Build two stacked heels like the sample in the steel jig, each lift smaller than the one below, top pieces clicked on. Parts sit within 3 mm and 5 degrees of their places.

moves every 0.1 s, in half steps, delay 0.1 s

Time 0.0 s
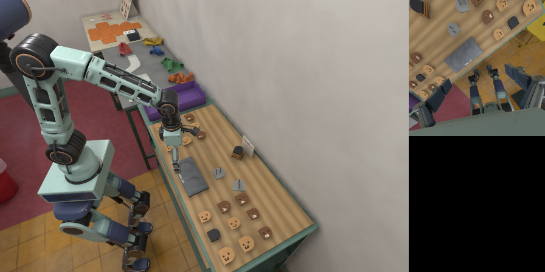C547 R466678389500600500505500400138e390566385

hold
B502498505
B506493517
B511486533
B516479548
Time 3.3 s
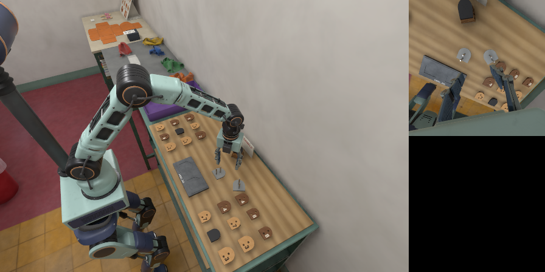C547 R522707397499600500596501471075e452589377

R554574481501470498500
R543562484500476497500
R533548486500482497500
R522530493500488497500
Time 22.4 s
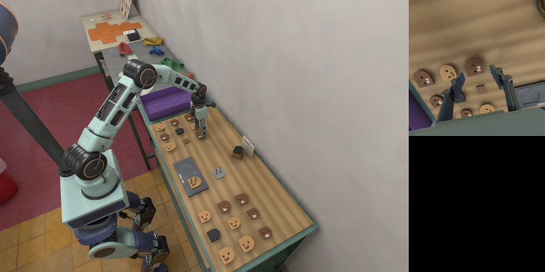C547 R485730479499600499545499411073e438608428

R502508504
hold
hold
R500500500
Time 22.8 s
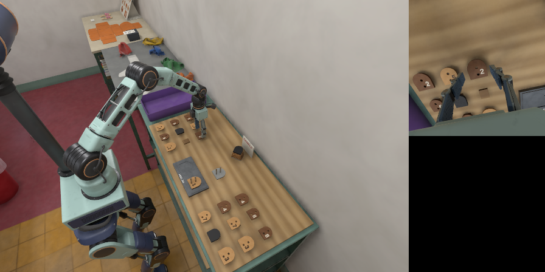C547 R485732480500600500545500411073e438609429

R500502500
R501512498
R501522498500502500500
R501524498
R500520500
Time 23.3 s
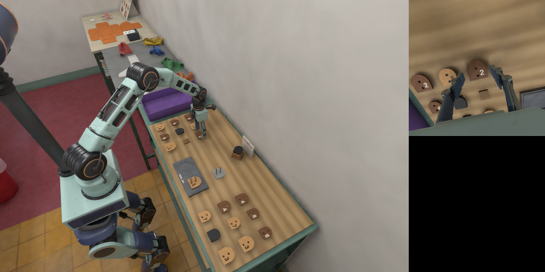C547 R485735480500600500544500410073e439611430

R500512500
hold
hold
R498500499500500500482
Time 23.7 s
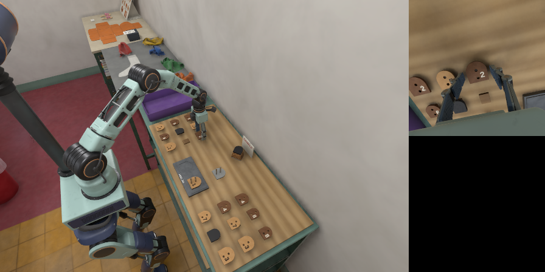C547 R485737480500600500544500410073e439612430

hold
R500500500
hold
R500498500500500500496
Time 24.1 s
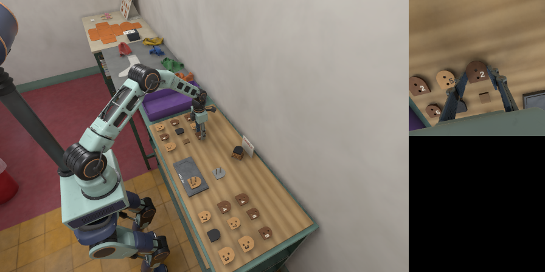C547 R485737480500600500544500410057e439612430

R501486498
R501472493
R498462469
R498456442
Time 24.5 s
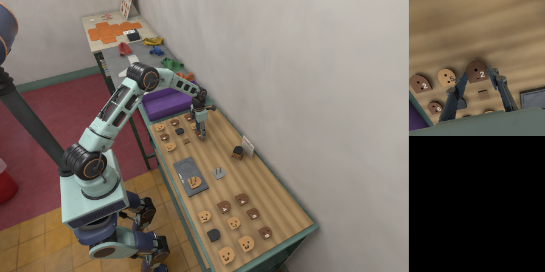C547 R485732477500600500544500410056e438607427

R496460419
R495470405
R493478398
R494478401
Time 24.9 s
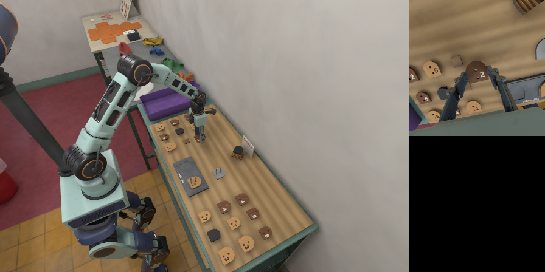C547 R484725457500600501544501410056e437594416

R495478400
R495480400
R493484398
R494488401
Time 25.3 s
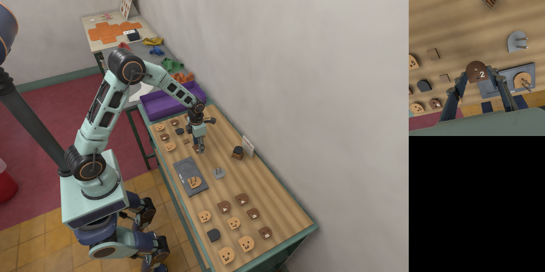C547 R483721435500600501544500410056e435584403

R495490400
R495492400
R495496403
R496500411
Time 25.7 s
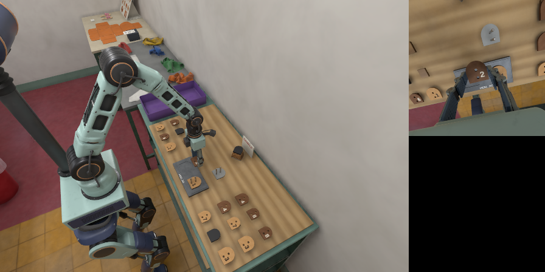C547 R482719413500600501544500410056e434579392

R496500425
R498500442500500500490
R496500462
R497500476
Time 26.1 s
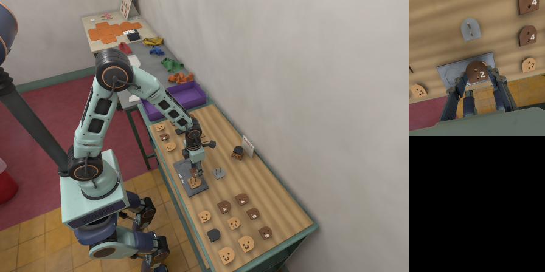C547 R482719399500600501544501410056e434577385

hold
R501500498
hold
hold
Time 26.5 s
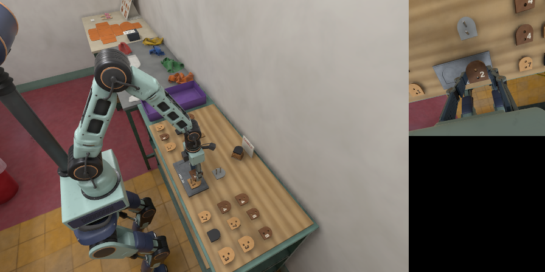C547 R482719398500600500544500410056e434577384

R490504494
R480510490
R483512493
R490512496
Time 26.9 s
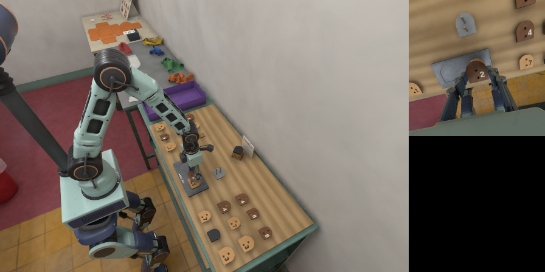C547 R479721397500600501544500410056e434577384

R497512497
R498516499
R498532499
R500548500
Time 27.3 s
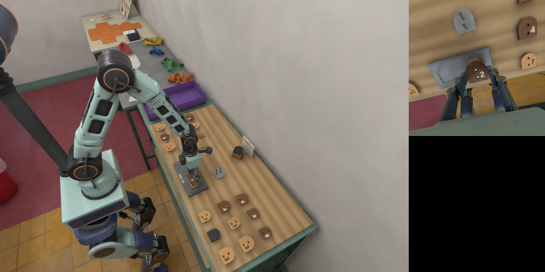C547 R478726396500600500544500410056e438579385

R500548500
R500536500500500500512
R500518500
hold
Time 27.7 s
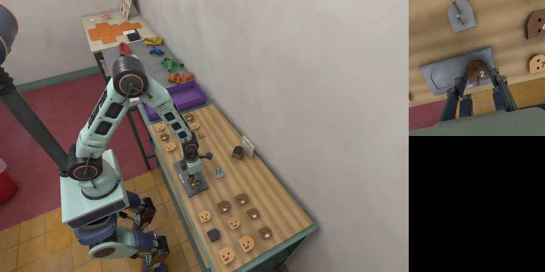C547 R478734396500600500544500410067e444584387

hold
R500498500498500499503
R500486500
R501466498
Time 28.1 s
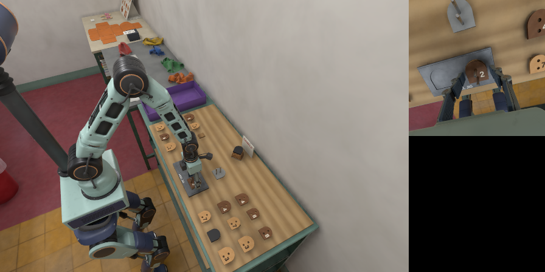C547 R478733396500600500544500410071e442583387

R507440483
R513424467
R525428442
R535444421
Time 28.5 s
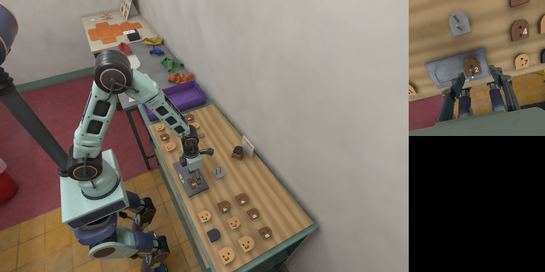C547 R481718389501600500544499410071e433575380

R539464407502500501500
R540482400
R543496399
R543500399
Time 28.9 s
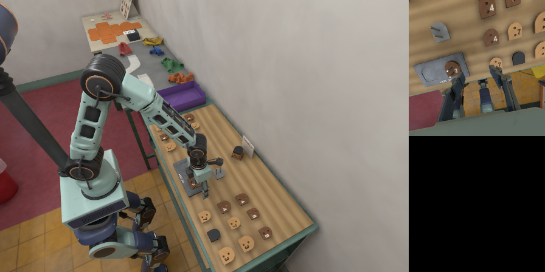C547 R489713370500600501544501410071e433574372

R543502397
R543500397
R543500399
R543504399
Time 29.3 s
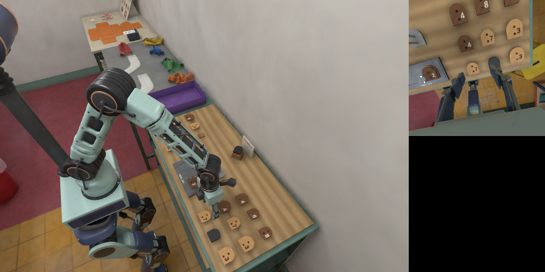C547 R500713345500600501544501410071e441580359

R540516400
R539530404
R535548414
R531562429
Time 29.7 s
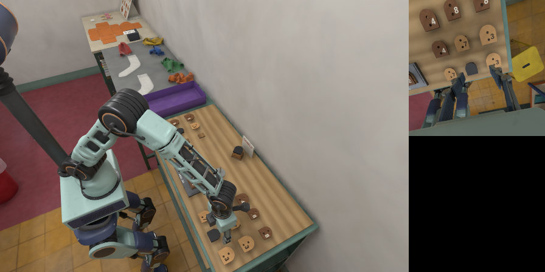C547 R509719324499600501544501410071e450589348

R524562449
R515554465
R507540480
R505524488
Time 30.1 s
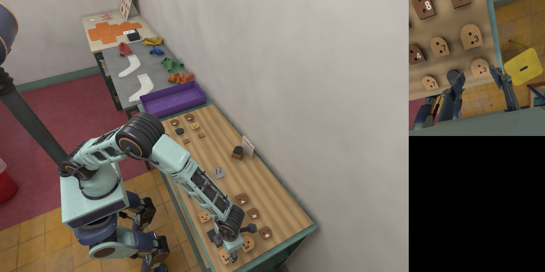C547 R513731315500600501544501410071e457599342

R503510497
R501504498
R500500500
hold
R500500500
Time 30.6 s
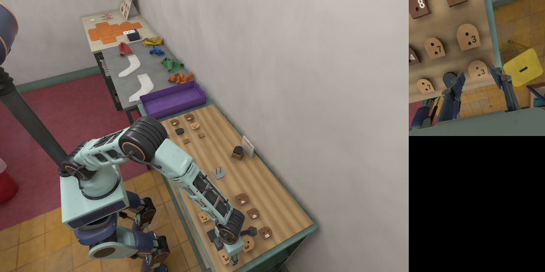C547 R513732315500600500544500410071e458600341

R500510497
R500522494
R501524496
R501520498
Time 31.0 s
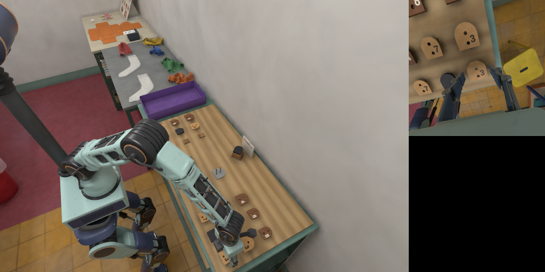C547 R513736314500600500544500410071e459602340

R500510500
hold
hold
R500500500500500500482
hold
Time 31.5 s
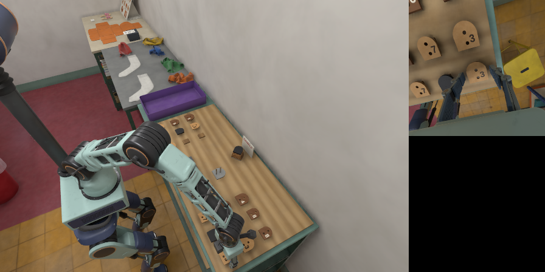C547 R513737314500600500544500410071e459603340

hold
hold
R500498500500500500496
R499486502
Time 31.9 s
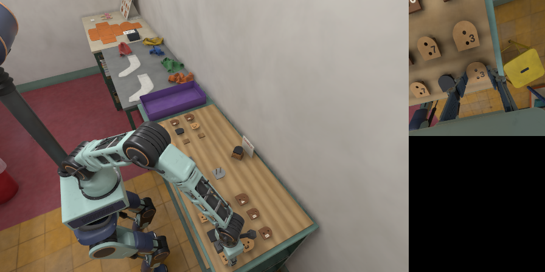C547 R513737314500600500544500410055e459603340

R498470509
R488458535
R476456564
R469464587e477452560
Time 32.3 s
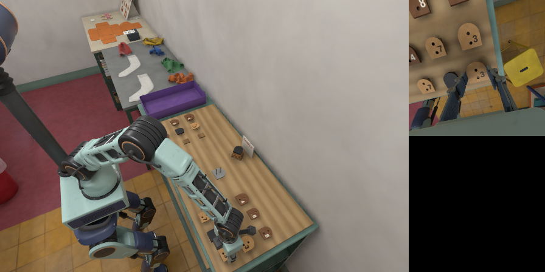C547 R511730319501600500544500410054e455595345

R465474597
R463478600
R464478599
R464478599
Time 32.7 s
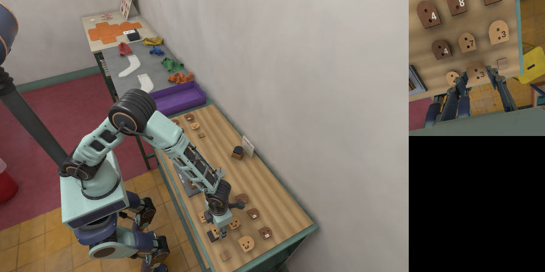C547 R503724340501600500544499410054e449586359

R464480602
R463484603
R463488600
R463490600
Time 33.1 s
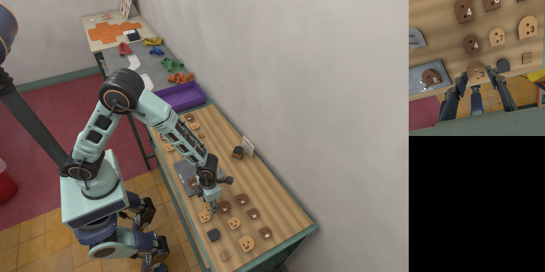C547 R495720363501600500544499410054e441580370

R464494602
R465498600
R466498593
R471500578
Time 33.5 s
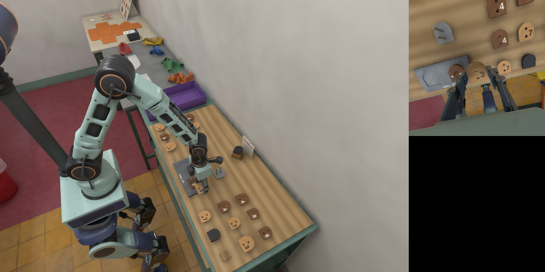C547 R487719385500600500544500410054e436577381

R477500562500500500490
R484500542
R492500525502500501500
R498500511
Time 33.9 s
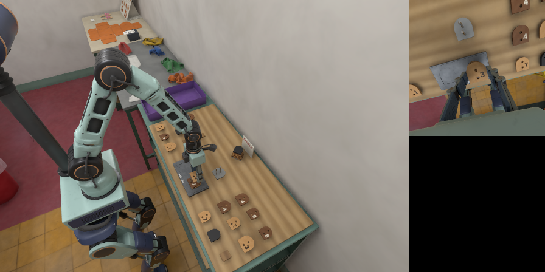C547 R482719397501600499544499410054e434577386

R500500503
hold
hold
R490504494
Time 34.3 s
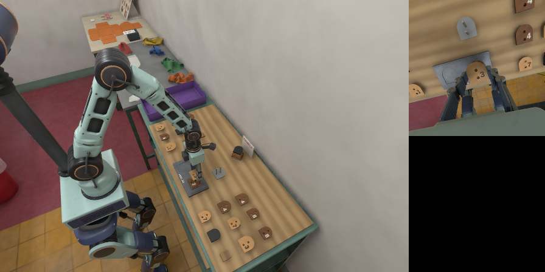C547 R482719398500600500544500410054e434577386

R481510491
R484512491
R491512495
R497512497
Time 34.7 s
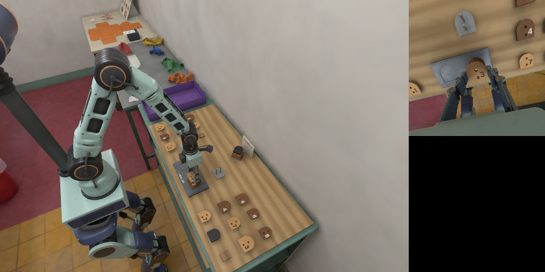C547 R479722397500600500544500410054e434577385

R500516500
R500530500
R500542500
R500540500
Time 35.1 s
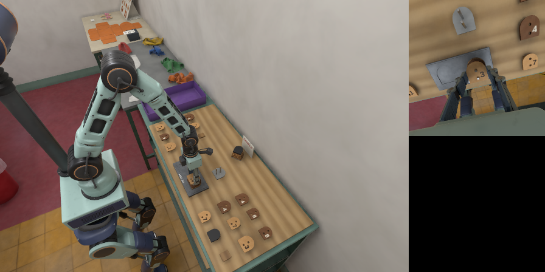C547 R478728396500600500544500410054e439581387

R500532500500500500512
R500516500
hold
hold
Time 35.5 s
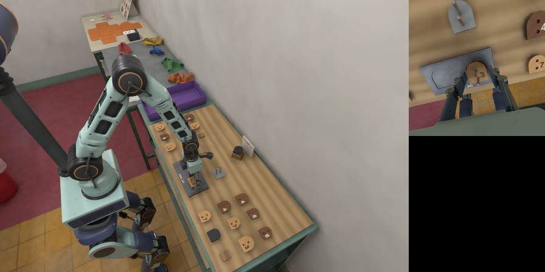C547 R479732396500600500544500410066e442583388

R500498500500500500503
R500488500
R501474498
R511450491
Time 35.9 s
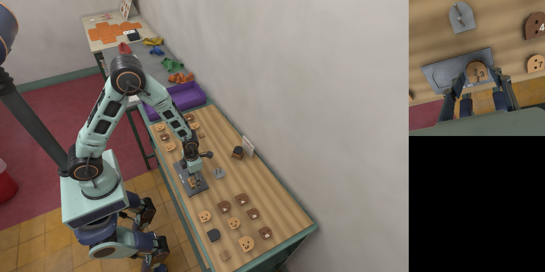C547 R479729396500600500544500410069e440581387

R523436480
R546446460
R563468443500500500500
R574486434
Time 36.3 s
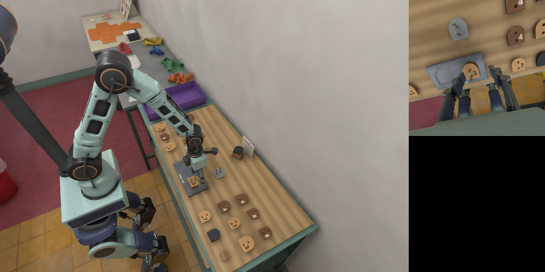C547 R488718388500600500544500410069e437578381

R573498431
R573508431
R571518434
R563532443
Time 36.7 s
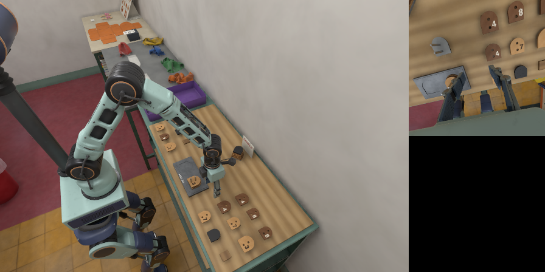C547 R502719375499600500544501410069e444582376

R552544453
R537548466
R525542477
R516532488
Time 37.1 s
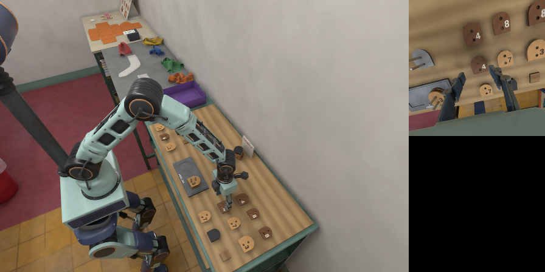C547 R513729365499600500544501410069e457593370

R507520495
R501508498
hold
hold
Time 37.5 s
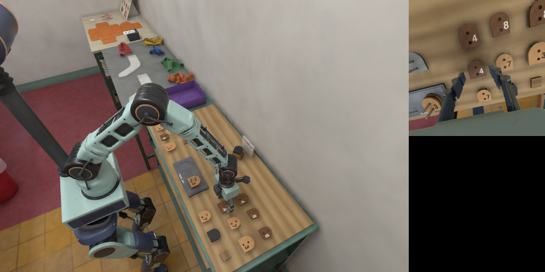C547 R514732365500600500544500410069e458595369

hold
R502512501
R503524503
R500526503
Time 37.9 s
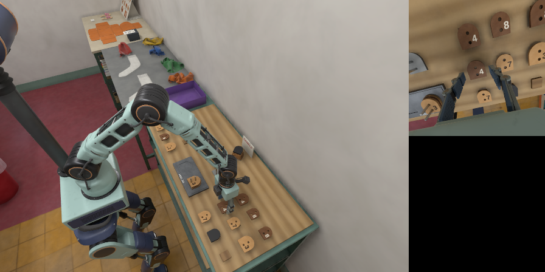C547 R514734365500600500544500410069e459596370

R499520502
R500512500
hold
hold
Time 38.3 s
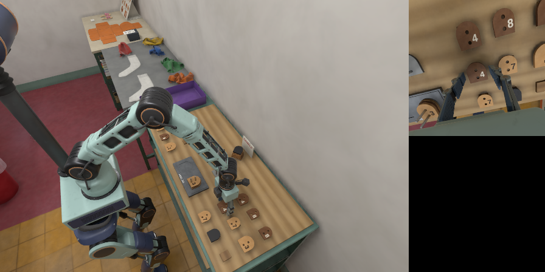C547 R514737365500600500544500410069e461598370

R499500502500502500482
hold
R500500500500500500500
hold
hold
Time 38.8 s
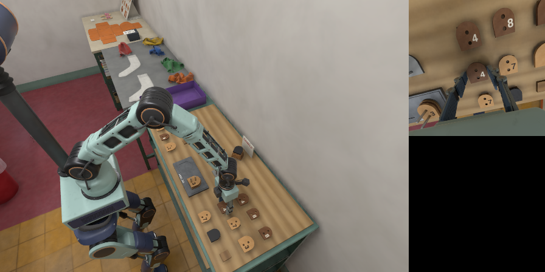C547 R514737365500600500544500410053e461598370

R500500500500500500496
hold
hold
R500498500
R499486502
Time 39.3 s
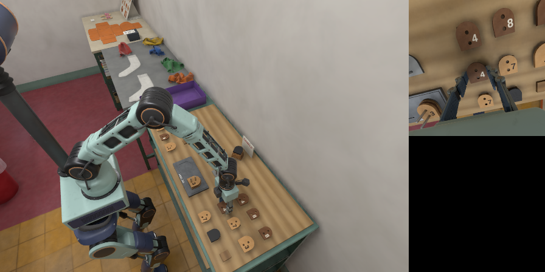C547 R514737365500600500544500410052e461598370

R496472505
R481458518
R463448536
R447450555
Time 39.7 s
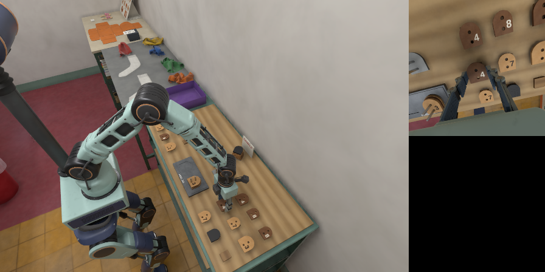C547 R511730368500600500543500410052e454591372

R438460565
R434470567
R432474568
R435480568
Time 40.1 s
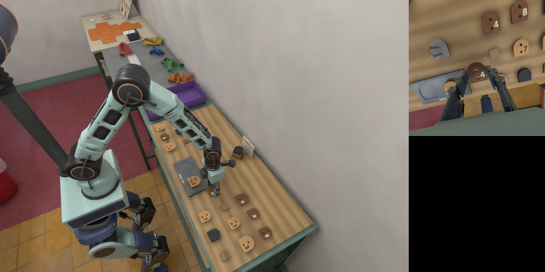C547 R497722382501600500544499410052e442581380

R439488564
R448494553
R457496542502500501490
R473498527
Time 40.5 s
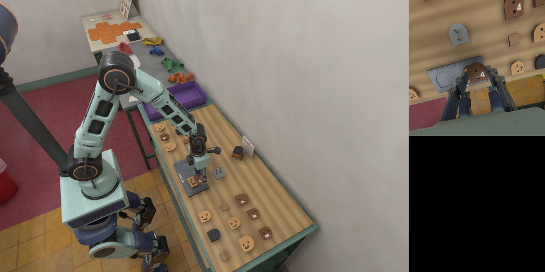C547 R485719395500600500544500410052e435577385

R484500515
R493500508
hold
R500500500
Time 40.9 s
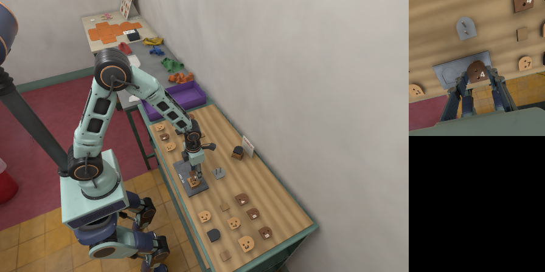C547 R482719398500600500544500410052e434577385

hold
hold
hold
R491504495
R483510493
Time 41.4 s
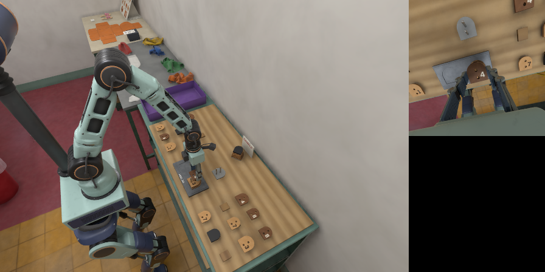C547 R481720398500600500544500410052e434577385

R484512494
R491512495
R497512497
R498516499
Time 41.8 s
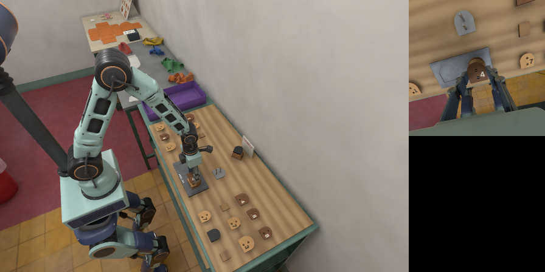C547 R479722397500600500544500410052e435577385

R500526500
R500536500
R500534500
R500526500498500499512
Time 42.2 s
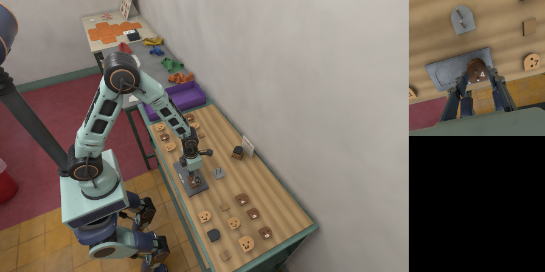C547 R479729396500600500544500410052e440581387

R499514502
hold
hold
R501496498500500500503
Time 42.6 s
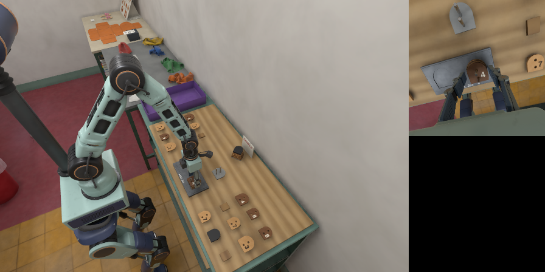C547 R478731397500600500544499410064e441582388

R500486500
R500470506
R500452527
R499442552
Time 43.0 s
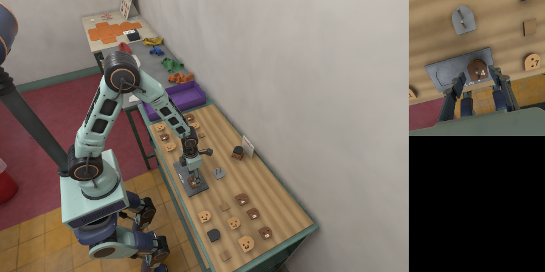C547 R478725399500600500544500410067e436579388

R500450579
R499468595
R500484606
R498494605
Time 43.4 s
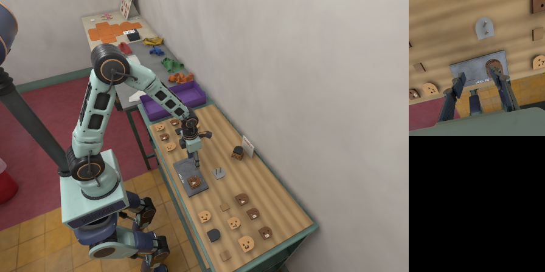C547 R478716419500600499543499410067e429577395

R498498605
R498500605
R499502608503498500500
R499502608
